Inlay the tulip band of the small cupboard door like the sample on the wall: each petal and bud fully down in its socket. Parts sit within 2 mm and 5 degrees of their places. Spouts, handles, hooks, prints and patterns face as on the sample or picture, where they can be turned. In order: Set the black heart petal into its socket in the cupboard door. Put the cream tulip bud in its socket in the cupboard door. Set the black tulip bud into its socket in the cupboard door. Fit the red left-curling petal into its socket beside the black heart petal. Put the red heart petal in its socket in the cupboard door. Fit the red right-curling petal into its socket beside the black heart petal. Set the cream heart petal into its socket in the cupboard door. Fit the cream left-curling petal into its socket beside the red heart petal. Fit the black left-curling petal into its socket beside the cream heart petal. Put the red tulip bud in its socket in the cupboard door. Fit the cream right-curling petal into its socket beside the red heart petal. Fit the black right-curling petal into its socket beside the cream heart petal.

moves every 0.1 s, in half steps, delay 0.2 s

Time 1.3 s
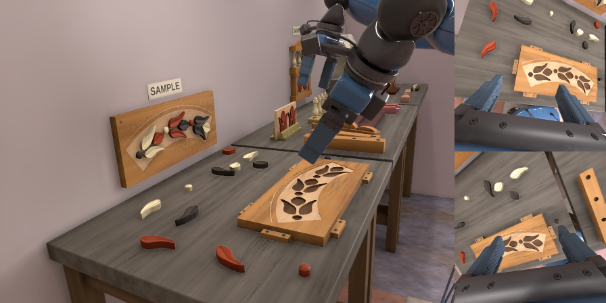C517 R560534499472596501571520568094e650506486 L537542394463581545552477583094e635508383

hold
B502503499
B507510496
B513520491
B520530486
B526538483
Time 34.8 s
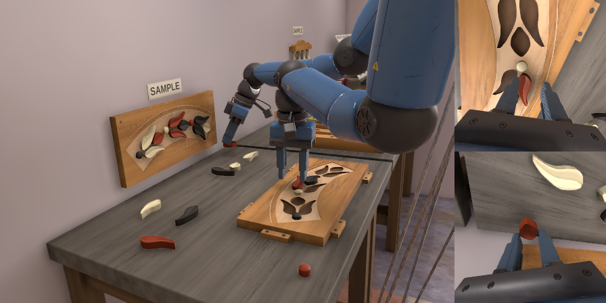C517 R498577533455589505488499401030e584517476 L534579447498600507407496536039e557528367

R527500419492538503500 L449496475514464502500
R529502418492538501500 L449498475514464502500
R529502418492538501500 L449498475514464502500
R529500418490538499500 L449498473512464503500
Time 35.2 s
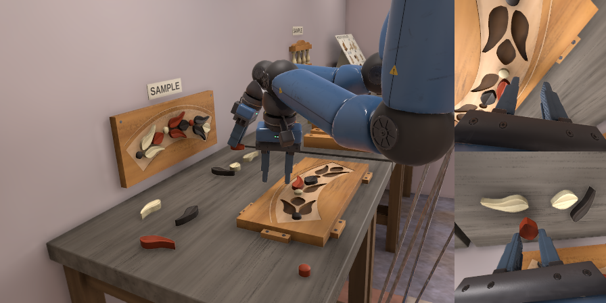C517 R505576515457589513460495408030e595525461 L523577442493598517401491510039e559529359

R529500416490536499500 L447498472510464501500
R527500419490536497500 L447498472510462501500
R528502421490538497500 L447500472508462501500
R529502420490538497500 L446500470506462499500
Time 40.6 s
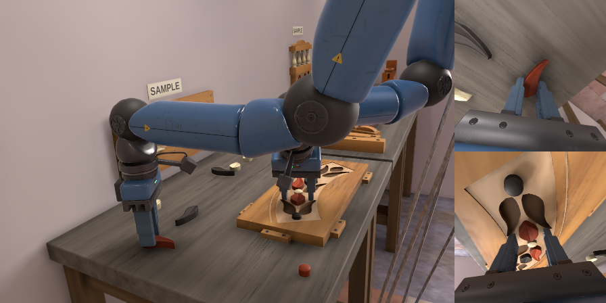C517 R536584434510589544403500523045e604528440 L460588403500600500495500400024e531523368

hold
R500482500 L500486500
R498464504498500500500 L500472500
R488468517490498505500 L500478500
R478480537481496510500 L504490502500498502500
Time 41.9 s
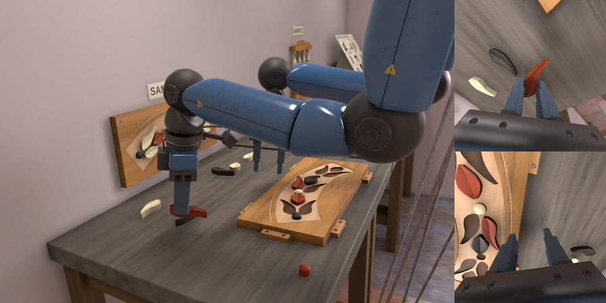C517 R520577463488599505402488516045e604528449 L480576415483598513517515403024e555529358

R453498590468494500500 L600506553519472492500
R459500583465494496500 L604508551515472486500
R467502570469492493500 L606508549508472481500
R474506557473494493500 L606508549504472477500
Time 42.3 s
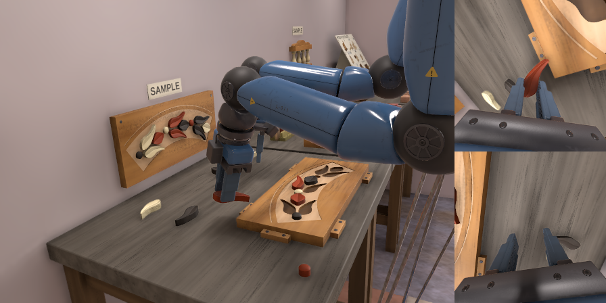C517 R509577483488597480401490514045e586522462 L501576426480595523538529412024e563529351

R481512542479496494500 L604508547495470476500
R485514532483496494500 L602506545489470477500
R492518521487498495500 L595504540486472481500
R495518513492500499500 L586504533482476484500
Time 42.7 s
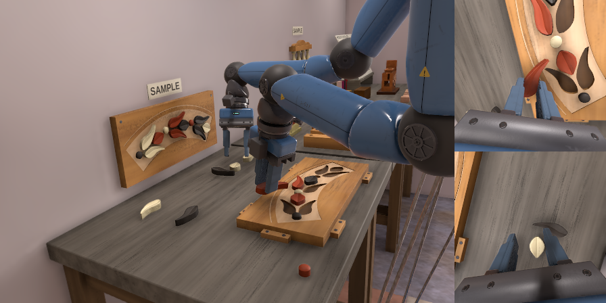C517 R504579495494592461401498511045e572511476 L524578437490598519561521423024e561529353

R499514506 L569504527481480488500
R500504502500500500500 L555504522483484492500
L540506516487488495500
L525506509492492497500
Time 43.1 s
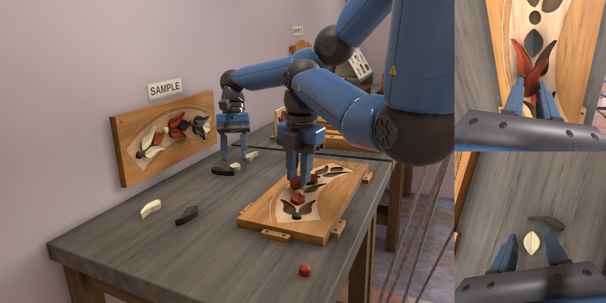C517 R503582498495589456401500510045e568506480 L541579444498600506575505434024e559528363

L513504505496496498500
hold
hold
hold
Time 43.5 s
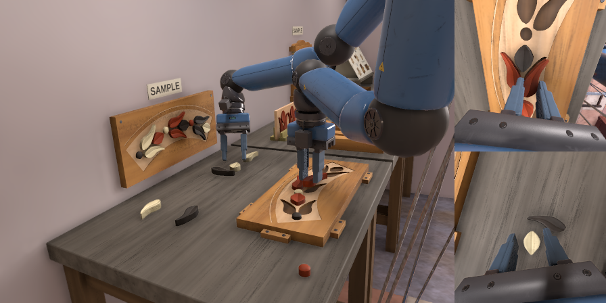C517 R503582497495590456401500510045e568507480 L546580445499600500578501438024e559528367

R502510498500498500500 L500506500500500498500
R502518498 L500514500
R500518498 L500516500
R500516500 L500512500500502500500
L500508500
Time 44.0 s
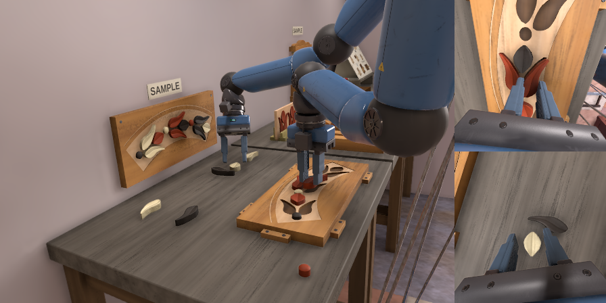C517 R503585497496590456400500509045e567505480 L546582445500600500578500438024e559528367

L500506500
hold
hold
hold
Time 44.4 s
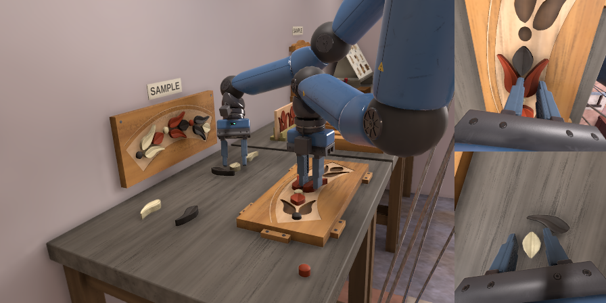C517 R503586497496590456400500509045e567505481 L546583445500600500578500437024e559528367

R500500500500500498460 L500502500498500500515
R500500500500500498460
R498500500500500500460
hold
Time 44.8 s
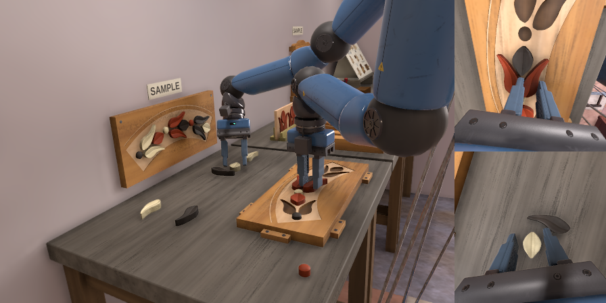C517 R503586497496590456400501509044e566504481 L546583445500600499578499437024e559528367

R500500500500500500469
hold
hold
hold
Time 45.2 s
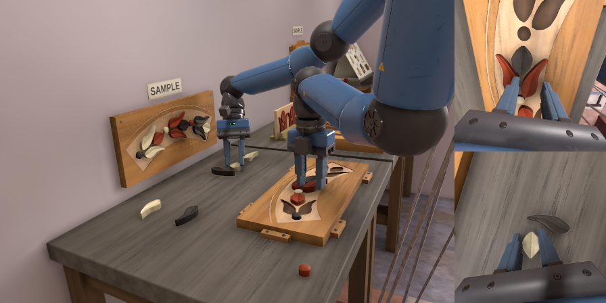C517 R503586497496590456400500509030e566504481 L546583445500600499577499437039e559528367

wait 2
R500484500 L498492500
R500470500502498502500 L502482500
R508468497507492507500 L523486491
R517470494511486511500 L542496481
R523474491514480517500 L532508484
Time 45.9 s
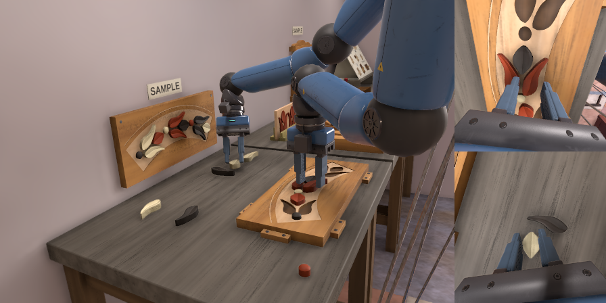C517 R503582497496590457400499508030e570509478 L547581445500600499578499437039e559528366

R527480491518474518500 L513514494
R529488493520472518500 L502518500
R527494493520472516500 L500520500
R527496493520470514500 L500520500
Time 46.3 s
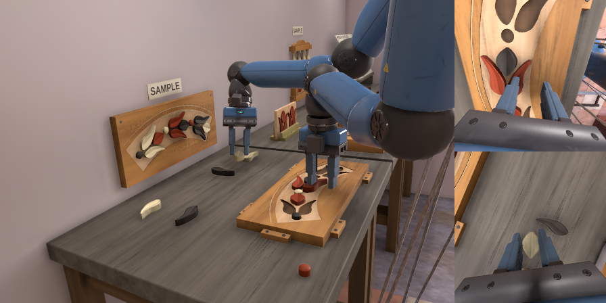C517 R508577496490594467401487491030e581518470 L552583443500600500578500437039e560528364

R527498493520470514500
R527500493519470512500 L500502500
R530502495519468510500 L494482499500500498500
R530500495519468508500 L468468501506500501500
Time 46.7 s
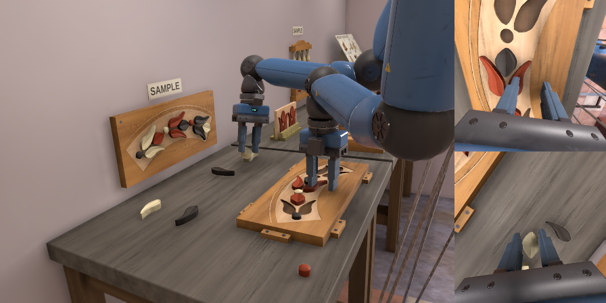C517 R515576494485597479408479466030e591524462 L552584443499600500578501437040e560528364

R531498491519468508500 L440466503513500509500
R531498489521468506500 L412476504516500514500
R533500488521468504500 L392484504516500518500
R533500490520468502500 L382490505512500521500
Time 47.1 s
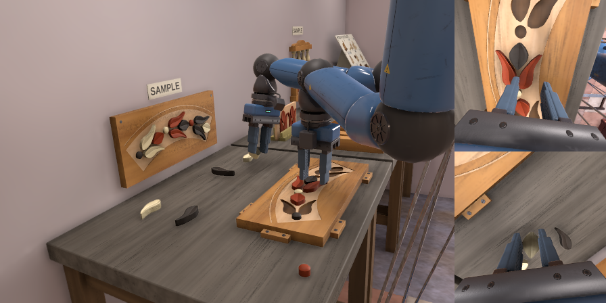C517 R521576493483598490421480442030e600527456 L543578444496600507577508437039e559529361

R533500492520468500500 L382494503508500521500
R531500493518466498500 L382496503502498522500
R533500490518466496500 L381496501496498521500
R533498490517468494500 L383496499490498517500
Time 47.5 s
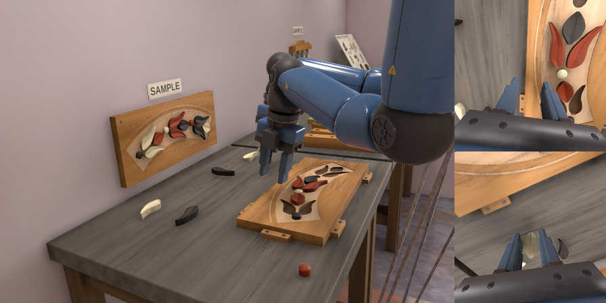C517 R528576490483598501438490422030e609528450 L518576444481597514575523439039e557528362

R535500488517466494500 L383498499486498516500
R535500488517466492500 L383498497483498510500
R535500490515466490500 L385500497481496506500
R533500490515466488500 L385502497476496503500
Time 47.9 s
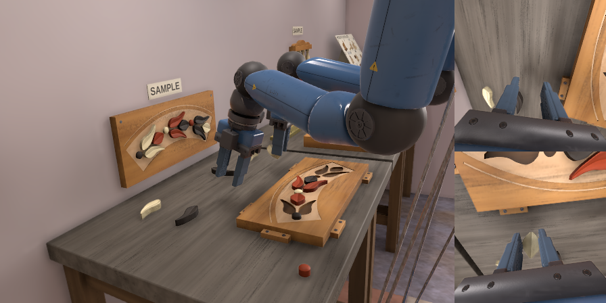C517 R536576488485598510461503408030e616529446 L492576443470595506573527437039e549526373

R535500490515468486500 L391504496474496499500
R535500490512468485500 L401504495475496495500
R535500490510468483500 L415508495477496492500
R537500488510468483500 L431514497479496492500
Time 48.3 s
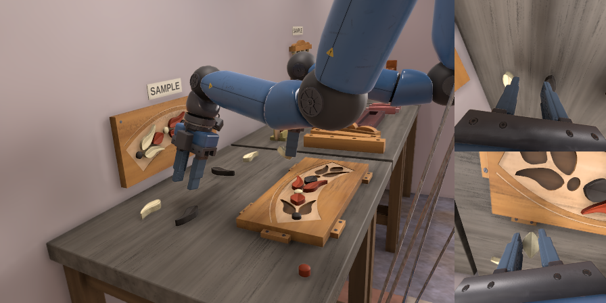C517 R544576486491598518486517402030e622529443 L468577442470595488575516436039e533517388

R535500488510468481500 L447518498483496494500
R537500488508468479500 L468520498489498495500
R535500488506468479500 L482520498496500496500
R535500490506468479500 L494512499
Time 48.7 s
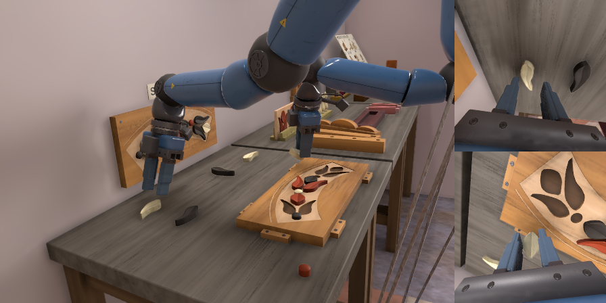C517 R551576484499597524513524404030e627528442 L454580441477594474578502437039e519504400

R535502488504470477500 L500504500500500500500
R537502488501472476500
R535502490501472474500
R535504490499472474500
